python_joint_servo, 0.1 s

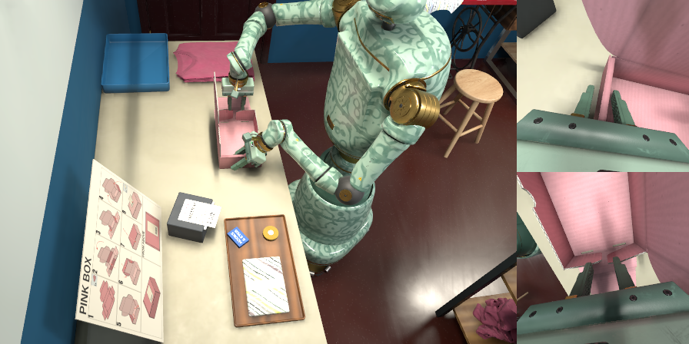R joints 71 39 -77 105 105 -111 16, 457 -174 77, 0 0 -100, 99 -12 0, 37. L joints 29 14 -51 105 23 -92 76, 509 50 29, 67 -9 -73, -11 -99 2, 32. Torso joints 324. Base. Camera 745 897 1123, -22 -57 -79, -97 24 10
right.servo_j([1.231, 0.686, -1.341, 1.827, 1.826, -1.934, 0.276])
right.gripper.move(0.037)
left.servo_j([0.515, 0.247, -0.892, 1.827, 0.402, -1.603, 1.326])
left.gripper.move(0.032)
torso.move(0.324)
base.move(0.000, 0.000, 0.000)

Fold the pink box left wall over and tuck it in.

right.servo_j([1.259, 0.714, -1.346, 1.848, 1.861, -1.940, 0.373])
right.gripper.move(0.007)
left.servo_j([0.530, 0.204, -0.836, 1.812, 0.537, -1.731, 1.304])
left.gripper.move(0.057)
